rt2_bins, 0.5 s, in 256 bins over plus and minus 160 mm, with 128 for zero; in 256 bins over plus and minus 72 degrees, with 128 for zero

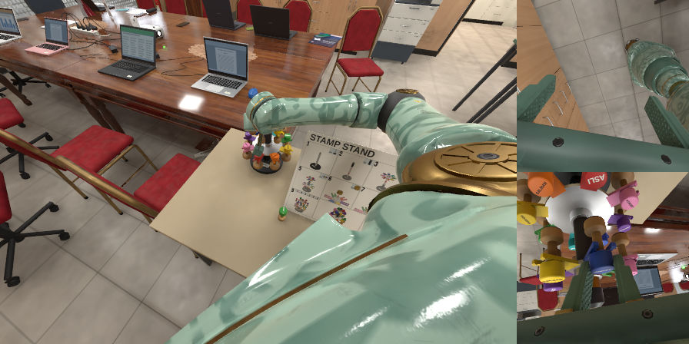R 503 -351 1017, 57 -37 -74, 55 83 0, 26. L 169 502 1313, 0 0 -100, 0 -100 0, 110. Base. Head -37 53. Camera 107 -44 1422, 49 -36 -79, -60 -80 0

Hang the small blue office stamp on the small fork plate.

0 128 128 128 129 128 128 162 128 128 128 128 128 128 0 128 128 128 128 128
